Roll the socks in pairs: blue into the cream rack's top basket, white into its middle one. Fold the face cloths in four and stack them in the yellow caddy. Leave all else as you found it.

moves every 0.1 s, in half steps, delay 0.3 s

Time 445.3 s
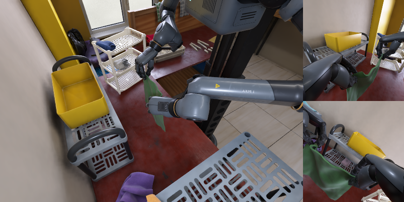C549 R492619393492599486414486451000t516536625i524550625m506550626r487548621e524580503 L507622351498578562600506496001t516459622i525442625m506441625r487447621e615557306

R495540498 L493536499496500500500
R492538497 L490536498496500500500
R489536496499500503500e496502496 L489536496495500503500
R483532493498498505500 L484532495496500504500
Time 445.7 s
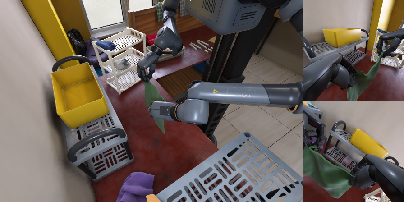C549 R492627394493599486414486451000t516536625i524550625m506550626r487548621e526580503 L507630351498580560600505496001t516459622i525442625m506441625r487447621e614560308

R477530494498498505500 L479528493497500508500
R471526492497498508500 L473526491496502511500
R471524490496498511500 L471524490496502511500
R472524489496498511500 L471522490496502511500
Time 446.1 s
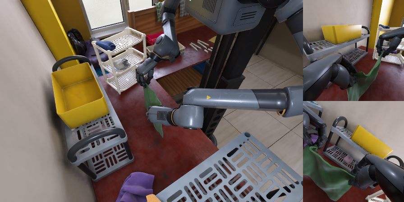C549 R489633392490598485415484450000t516536625i524550625m506550626r487548621e525581502 L504636350496582558600507496001t516459622i525442625m506441625r487447621e611564309

R472524489496498511500 L472522489496502511500
R471524492495498509500 L472522489495502513500
R471524492497498508500 L471524490495500513500
R473526491497498508500e490504485 L473526491496500511500
